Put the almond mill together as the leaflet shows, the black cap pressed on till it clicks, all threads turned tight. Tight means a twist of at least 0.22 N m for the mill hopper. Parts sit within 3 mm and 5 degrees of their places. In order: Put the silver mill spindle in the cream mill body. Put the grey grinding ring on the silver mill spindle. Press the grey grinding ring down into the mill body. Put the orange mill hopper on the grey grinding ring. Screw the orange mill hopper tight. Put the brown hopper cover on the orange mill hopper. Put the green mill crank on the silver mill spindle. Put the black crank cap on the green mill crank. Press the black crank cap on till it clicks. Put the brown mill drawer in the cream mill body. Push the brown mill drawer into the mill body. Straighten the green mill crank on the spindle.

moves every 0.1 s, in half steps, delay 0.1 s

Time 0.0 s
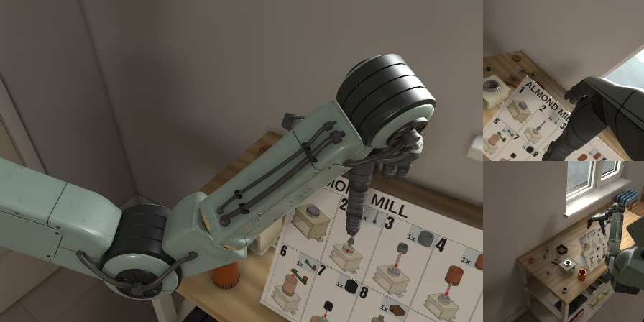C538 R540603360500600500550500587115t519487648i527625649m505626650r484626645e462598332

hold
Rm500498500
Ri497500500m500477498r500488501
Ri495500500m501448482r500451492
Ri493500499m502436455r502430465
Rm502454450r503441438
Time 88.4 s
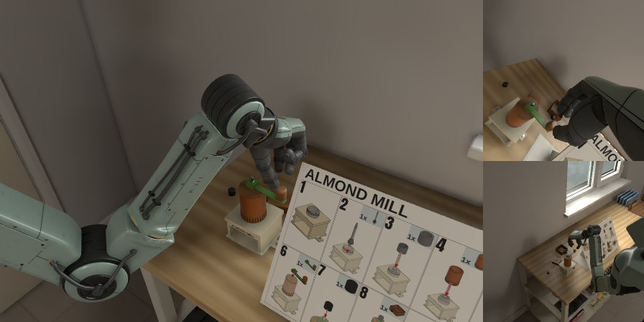C538 R509620398513599499547494588028t519532649i530580650m508580650r487548580e433624351

R469502552500506506500
R463528563500506506500i500501500m500501500
R459546567501506504500
R457554569501508504500t500499500
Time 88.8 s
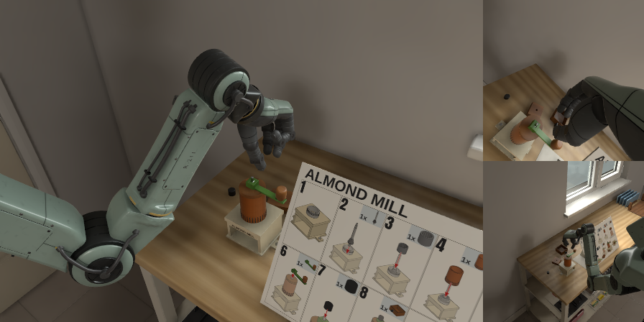C538 R503619408510599498551496586028t519532649i530580650m508580650r487548580e431624357

R458556570501508504500
R458556570501506504500
R458558570501508504500
R458558570503508503500i500501500m500501500
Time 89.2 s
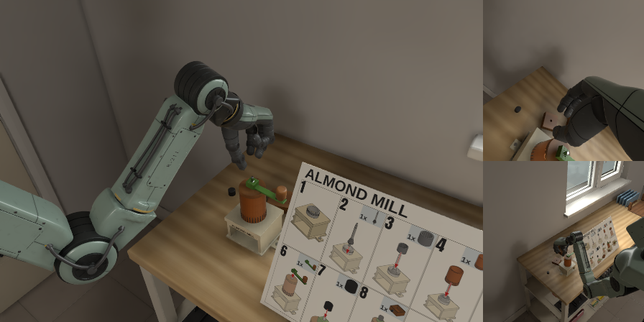C538 R494631424506600498556498583030t519531649i530580650m508581650r487548580e421629362

R460560566503508503500
R463566561503508506500t500499500
R471574548503506506500
R480580534503506503500
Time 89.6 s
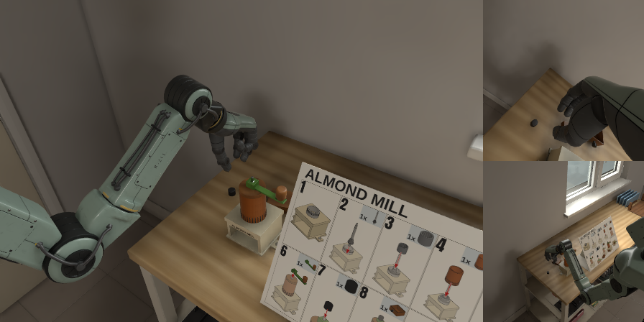C538 R485645439502600499562500579031t519531649i530581650m508581650r487548580e413632364

R489570518503506503500
R495550507
R499526501
R499508499
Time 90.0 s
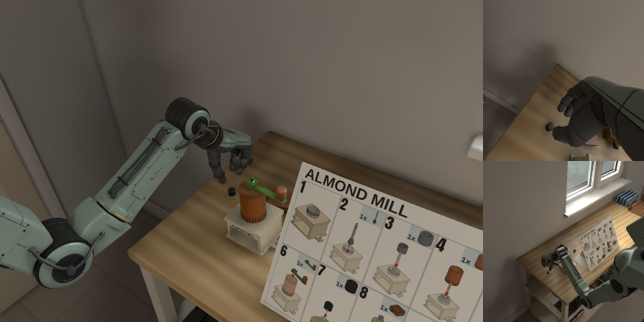C538 R482660444499600499564501576032t519531649i530581650m508581650r487548580e408634363

hold
hold
R503512500
R503526500
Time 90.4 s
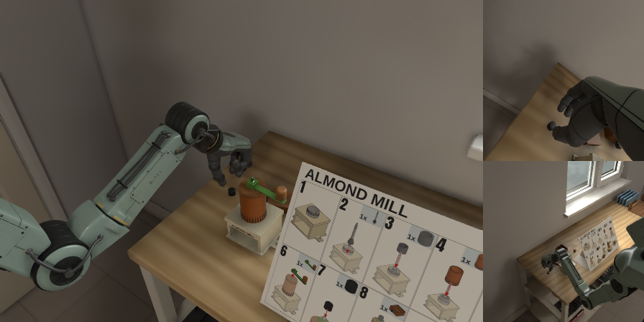C538 R481661444500600500564500576032t519531649i530581650m508581650r487548580e407634362

R501538501500502500500
R501544501t500503500i500498500m500497500
R500542500t500506500i500495500m500494500
R500532500501500499500t500506500
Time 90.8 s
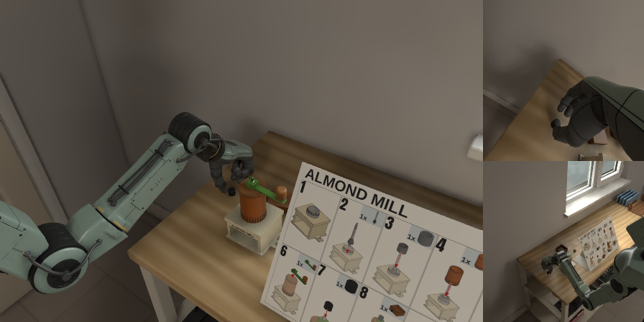C538 R482669444500600500565500576031t519531649i530581650m508581650r487548580e406635361

R500516500t500505500i500495500m500494500
Rt500505500i500495500m500494500
Rt500505500i500495500m500494500
Rt500505500i500495500m500494499
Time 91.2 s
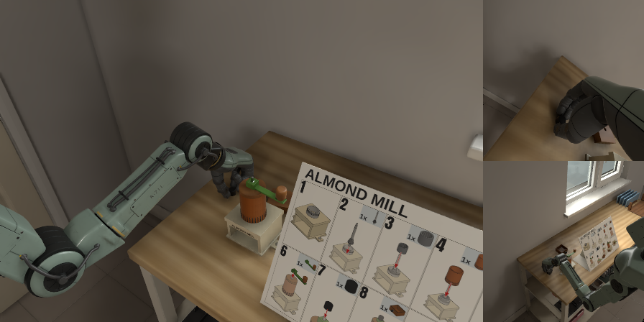C538 R482673444500600500565500576017t519538649i530575650m508573650r487548580e405635360

Rt500500499i500495500m500499499
Rt500500499i500495500
Rt500506498i500499499m500496498
Rt501512498i500499499m499494499r500500498
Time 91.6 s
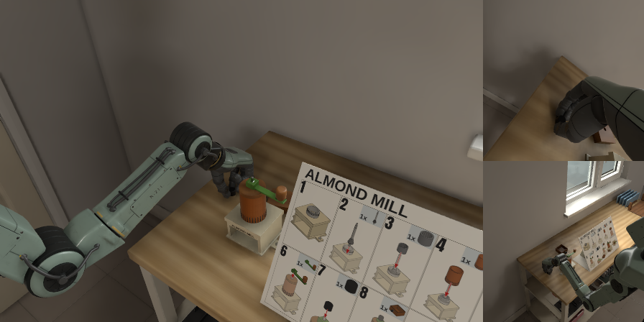C538 R482673444500600500565500576014t519538649i531569650m509571650r487548580e405636360

Rt501514497i499498498m499494498r500500496
Rt501512497i499496498
R500496500t500510497m500493497r500500496
R500480497i499495499r500500497
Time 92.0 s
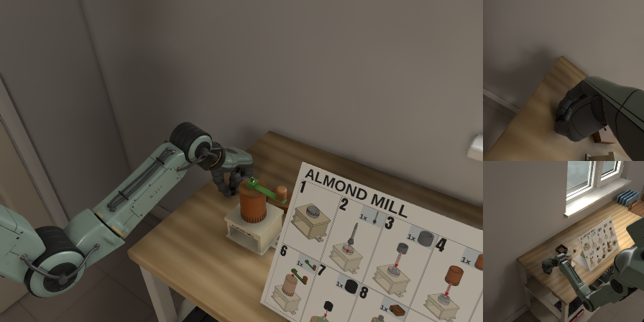C538 R482673444500600500565500576011t520541649i531570650m508571651r487548576e405636360

R503460492500502500500r500500497
R510440475500506500500r500501497
R515426460500510500500
R519420450500512500500t500511497r500501497
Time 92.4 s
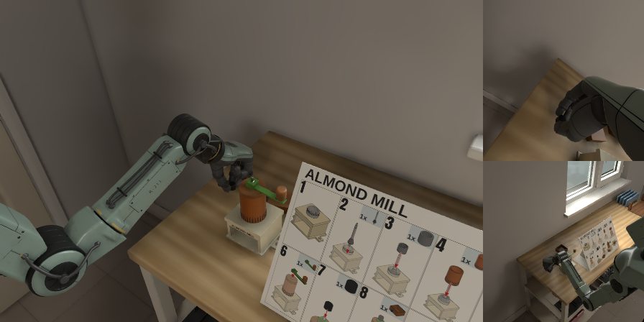C538 R483665441500600501567499575011t520540649i531570650m508571651r487549572e406635360

R522418444499514501500t500512497m500492497r500501497
R524420443499514501500t500514496i499494498
R521420443499512501500r500501498
R521420443499512501500m499492496r500502499
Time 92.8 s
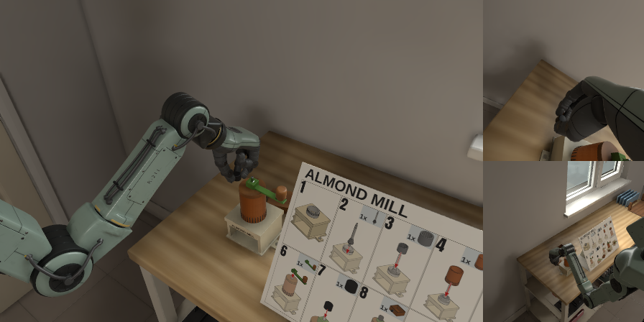C538 R487647430500600501574499568011t520541649i531570650m509571651r487550569e410634360

R522420444499514501500
R524420443497514500500
R522420444497512500500
R518430451499510501500
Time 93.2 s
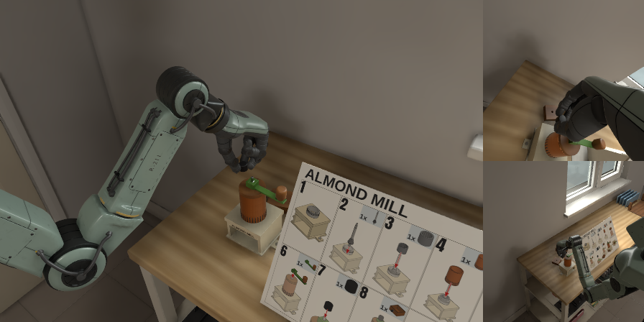C538 R492630417500600501580499560010t520541649i531570650m508570650r487552568e418631360

R515446460499508501500
R511474471499506501500
R508496482
R503504492500502500500
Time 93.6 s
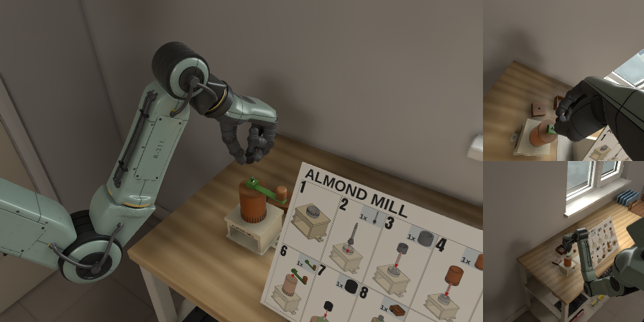C538 R495618408500600501584500555010t520541649i531570650m508570650r487552568e425627361

hold
hold
hold
R501510501
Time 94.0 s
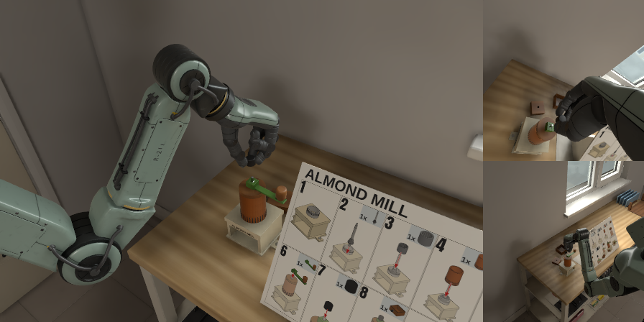C538 R496619407500600501584500554010t520541649i531570650m508570650r487552568e425627360

R503520500
R501528499
R501532499
R500530500
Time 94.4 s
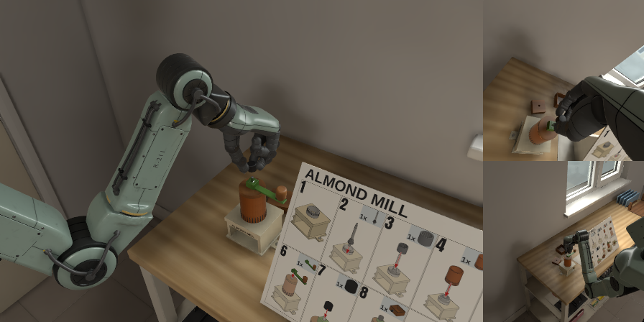C538 R496624407500600501584500554010t520541649i531570650m508570650r487552568e423629359

R500522500
R500514500
R500508500
R500506500
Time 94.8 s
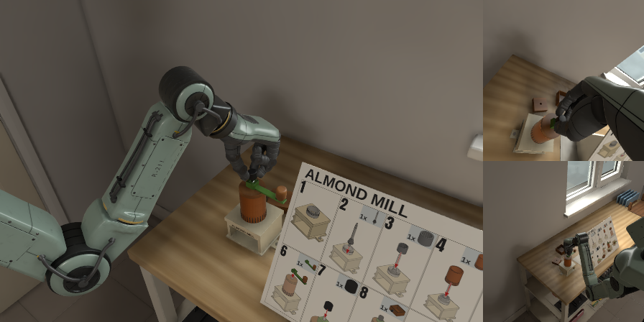C538 R496628407500600501584500554010t520541649i531570650m508570650r487552568e420631357

R500506500t499514496
R500506500
hold
hold
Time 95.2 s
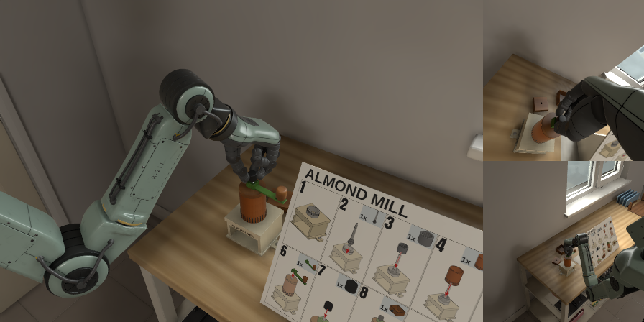C538 R496629407500600501584500554010t520541649i531569650m508570650r487552568e419631357

hold
R500504500t499509498i499497499m500495499
R500508500t500501500i500499500m500499500
R500506500t500499500i500501500m500500499
R500502500m500500499
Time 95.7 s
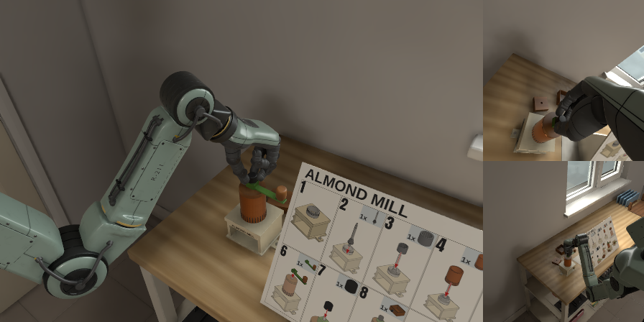C538 R496630407500600501584500554012t520539649i531570650m508571651r487552568e419632356

Rt500500499i500501500m500501500
R500500500t500499500i500502500m500501500
R500490500t500496500i500505500m500504500
R501478501t500503499i500499500m500498499r500496512
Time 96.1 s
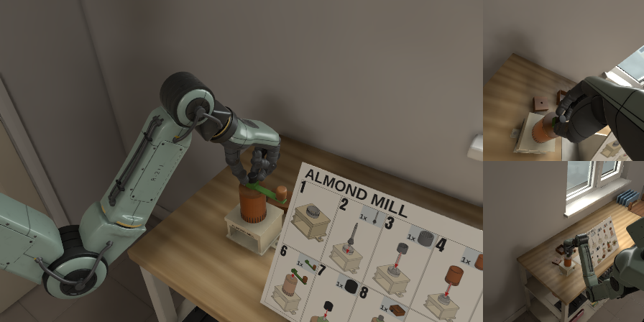C538 R496630407500600501584500554015t520538649i531572650m508573650r487552568e418632356

R504476504t500509498i499495499m500495498r500497510
R507482505497500500500t501515496i499492498m500492497r500499504
R506492503t500501500i500499500m500499500r500500503
Rt500500501i501498501m500498501
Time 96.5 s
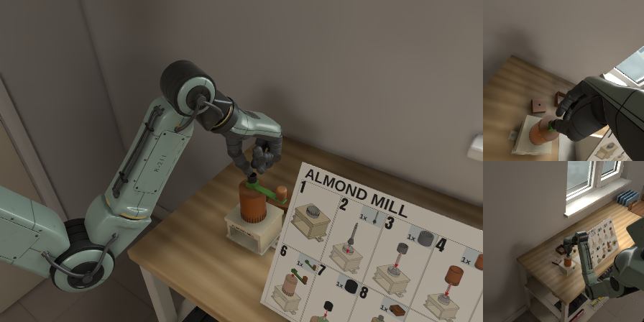C538 R497626408500600500584500554001t520548647i530567649m508568648r487549576e421630358

R499502501m500498502
Rt500501501i500496500m500496501
R500504500t500503501i500495500m500495500
R500506500t500504500i500495500m500496500
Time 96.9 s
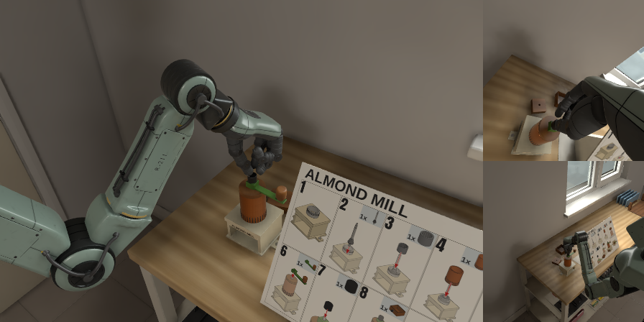C538 R497626408500600499584500554001t520545649i531566650m508565650r487548579e422629359

R500512500t500505500i500497500
R500516500t500505498i499498499m500497499
R499522499t500507497i499498498m500497498r500500497
R500530500i499499499r500500496
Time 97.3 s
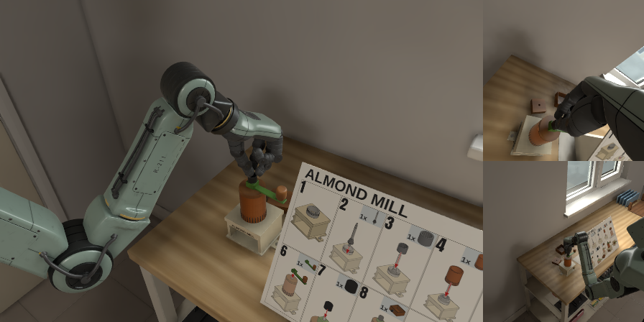C538 R497627408501600500584499554000t520546649i530561649m508563650r487548579e421630358

R500536500
R500540500r500501497
R499544501
R499548501
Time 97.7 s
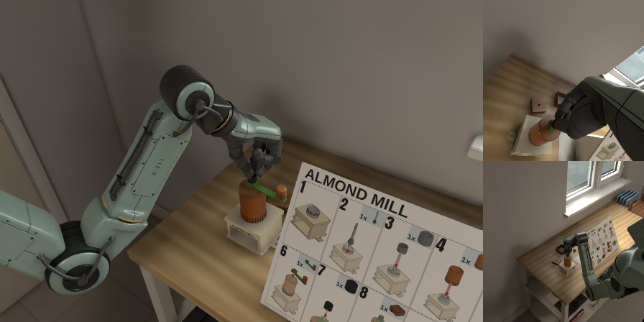C538 R497627408502600500584498554000t520546648i530561649m509564649r487549575e420630358

R500552503t500510497i500498499m499495499r500501498
R501556501
R500558500t500512497i500498499m499494499r500501497
R503560503
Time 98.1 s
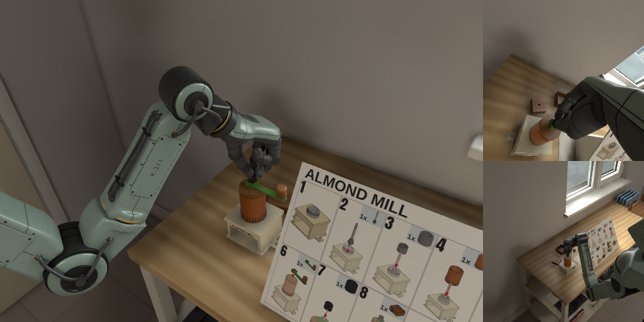C538 R497628408502600500584498554000t521548648i530562649m508565650r487550573e420630358

Rt500511497i499495499m500492497r500501497
hold
Rr499501497
hold
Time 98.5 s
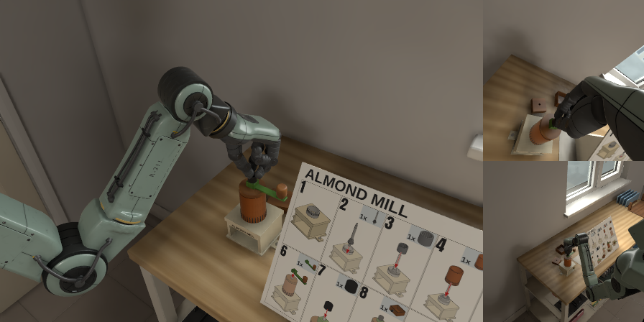C538 R497628407502600501584498554000t521549648i531561650m508564651r487551569e420631357

R504556504
R504540504
R504522504
R504504504
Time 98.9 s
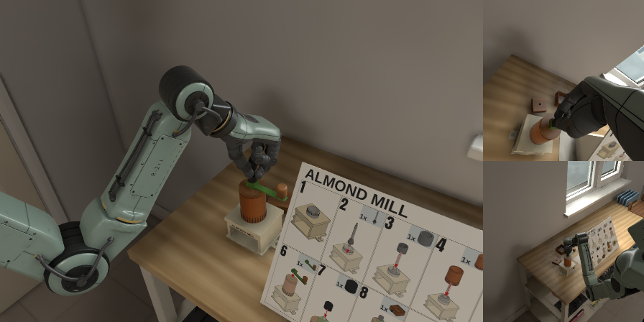C538 R497628408501600500584499554000t521549648i531561650m508564651r486552568e420630358

R504488504
R510476505501502499500t500508498i499498499m499495497r501499502
R515468505501506499500t500503499i500502500m499499498r501497507
R521486505503514500500t500494501i501507500m500507500r500499508
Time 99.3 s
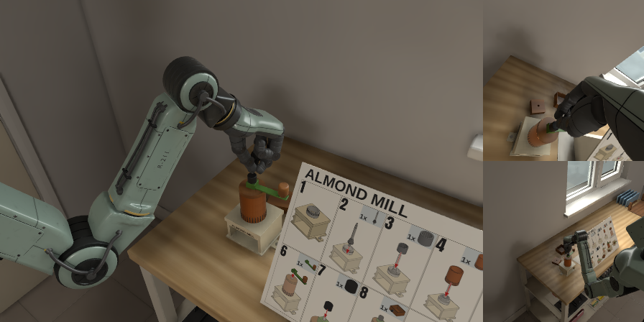C538 R499624408500600500585500553000t520550648i531561650m508561650r486551569e423629359

R529504508504518502500t500497501i500503500m500504500r500499507
R532514509504520502500t500494501i500505501m500505501r500499506
R532516509504522502500t500497500
R531516507503522500500t500495500i500505500m500505500
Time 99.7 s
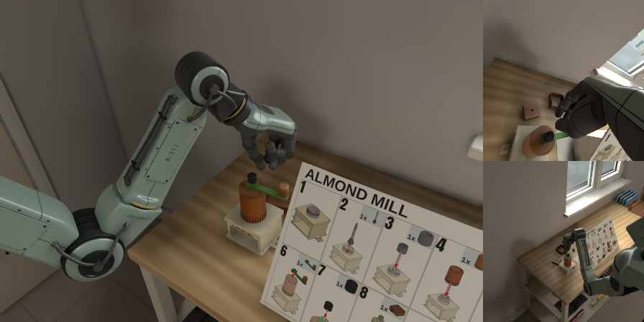C538 R505625410498600502591500541003t520545649i531567650m508567650r487549578e426627361

R531516507504520499500t500499500i500501500m500501500
R532518509506520500500t500497500i500503500m500503500
R534518507504522502500t500499500m500501500
R531518507503522500500t500495500i500505500m500505500
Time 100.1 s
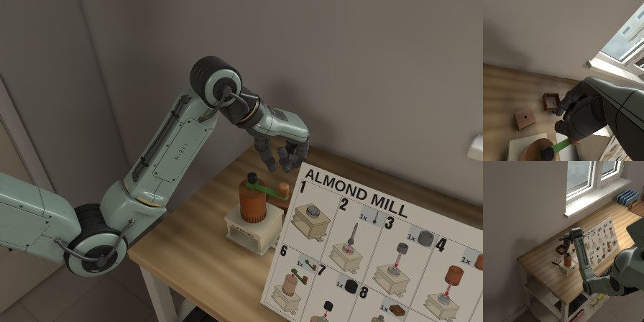C538 R512628412498600506597501525010t519542649i531570650m508571650r487548579e427625363

R531516507504520499500t500499500i500501500m500501500
R531516507504520499500t500496500i500503500m500504500
R529516508504520499500t500499500i500501500m500501500
R529518508504522499500t500495500i500505500m500504500
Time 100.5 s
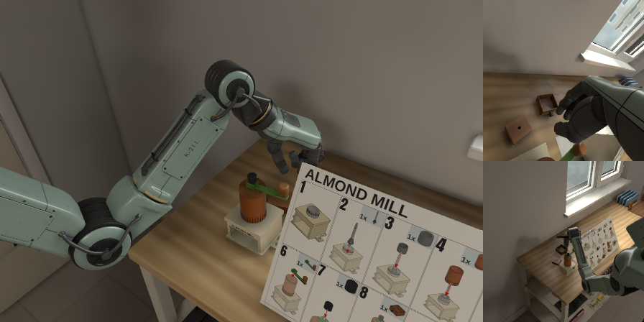C538 R519632414498600509600501510016t519538649i531574650m508574650r487548579e429624364

R531518507504522499500t500499500i500501500m500501500
R532516509504520499500t500496500i500504500m500504500
R529516508504520499500t500499500i500501500m500501500
R529516508504520499500t500496500i500504500m500504500
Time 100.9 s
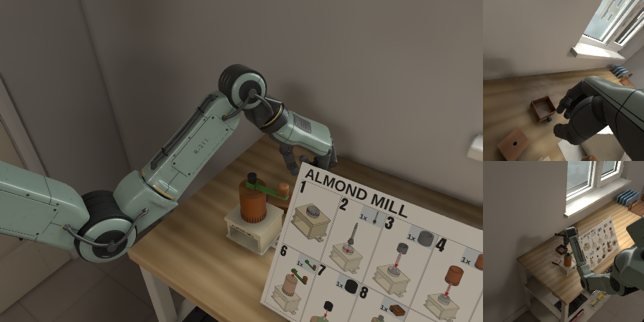C538 R526636416500599513600501494023t519535649i531577650m508577650r487548579e431621366

R531516507503522497500t500499500i500501500m500501500
R531516507503522497500t500496500i500504500m500504500
R529520508504520499500t500499500i500501500m500501500
R528520507506520497500t500496500i500504500m500504500
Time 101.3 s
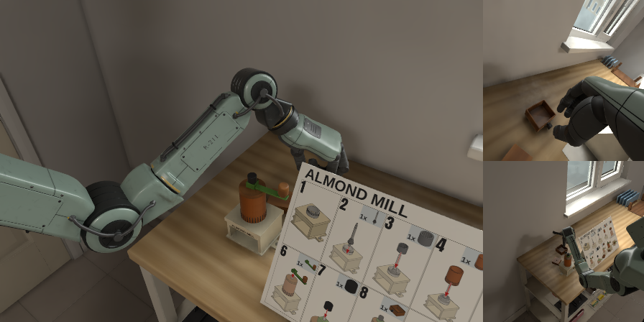C538 R533640418503599515597500477029t519532649i531581650m508581650r487548579e433618369

R525524507504520496500t501499500i500501500m500501500
R522526507503522497500t501496500i500504500m500504500
R520528507503522497500t500499500i500501500m500501500
R517530506503520497500t500496500i500504500m500504500
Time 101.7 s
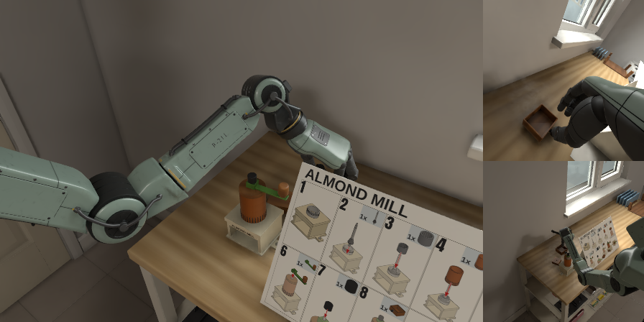C538 R539645419507598518592500462035t520529649i531584650m508584650r487548579e436615372

R514532503504520499500t500499500i500501500m500501500
R511532501506520497500t500495500i500504500m500504500
R507536502504520496500t500499500i500501500m500501500
R504536502503518497500t500496500i500504500m500504500
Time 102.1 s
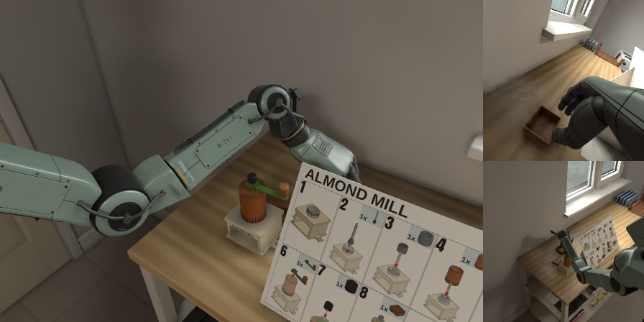C538 R542652420511597519585500448042t519526649i531587650m508587650r487548579e437613374

R501532501501514499500t500494500i500506500m500506500
R500520500t500490500i500509500m500509500
Rt500489500i500510500m500510500
Rt500488500i500511500m500511500
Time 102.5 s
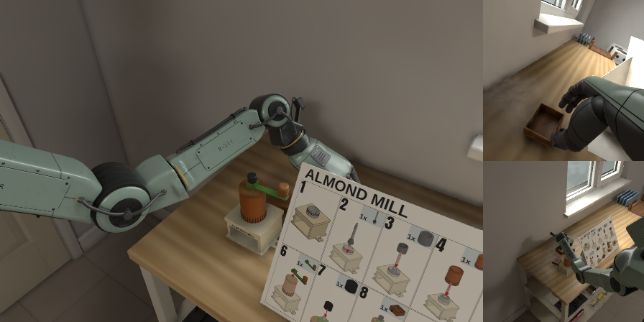C538 R543658420514597519581500441057t519518649i531595650m508595650r487548579e437613375

Rt500489500i500511500m500511500
Rt500490500i500510500m500510500
hold
hold
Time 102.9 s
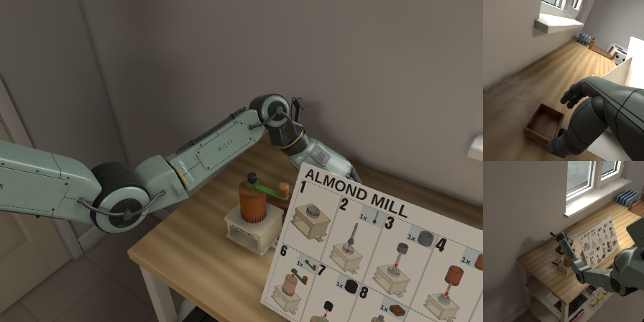C538 R542658420514597519581500441084t519505649i531608650m508608650r487548579e437613375

R500502500
R503514503500502500500
R507526505
R507540505
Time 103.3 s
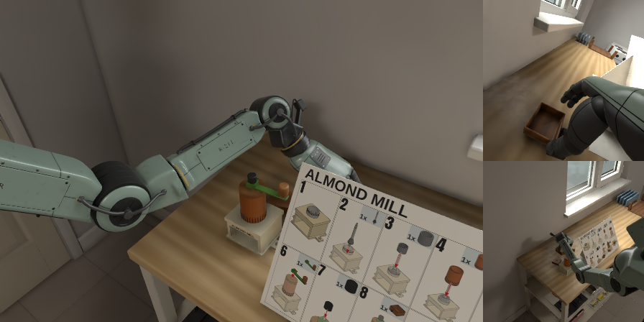C538 R543660421514597519580500441087t519503649i531610650m508610650r487548579e437612375

R504548502t500502500m500498500
R501544501t500505500i500497500m500495500
R500532500
R499518501501500499500t500505500i500497500m500495500
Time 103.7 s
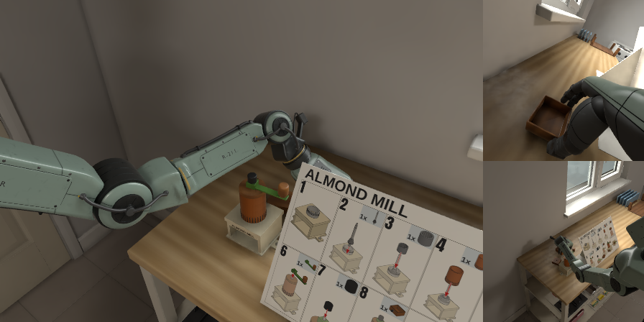C538 R544669421514597519580500441082t519506649i531608650m508606650r487548579e438611376

Rt500504500i500497500m500495500
R500500500t500504500i500497500m500495500
Rt500499500i500497500m500500499
Ri500497500m500501500
Ri500496500
hold
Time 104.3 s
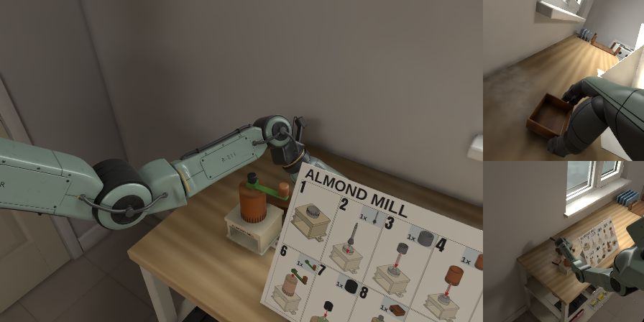C538 R544671421514597520580500440076t519508649i531603650m508603650r487548579e438612376

Rt500504500i499500500m500498500
Rt501513500i499497500m500494499r500500498
Rt501520499i499493499m500491498r500500496
Rt501521498i500490499m500490498
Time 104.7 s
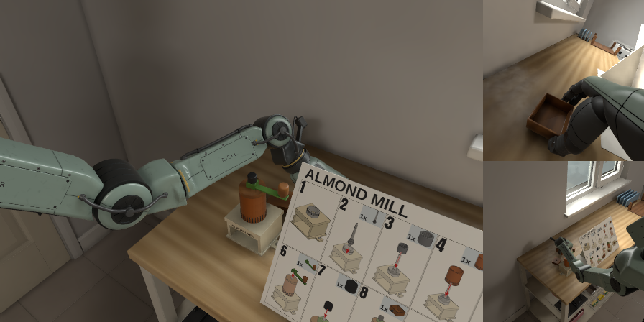C538 R544671421514597520580500440073t519510649i530602650m508602650r487548578e438612376

Rt501521498i500489499m500489498r500500496
Rt501521498i500488500m500489499r500500497
Rr500500497
Rr500501497
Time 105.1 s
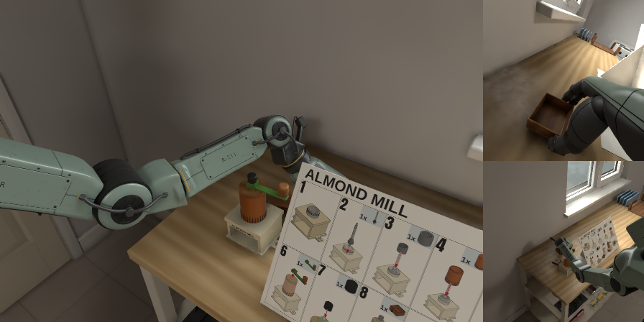C538 R544671421514597520580500440071t519511649i531602650m508601650r487548574e438612376

R499496501
R490486504i499489499r500501497
R478474509
R457464515500496500500r500501497
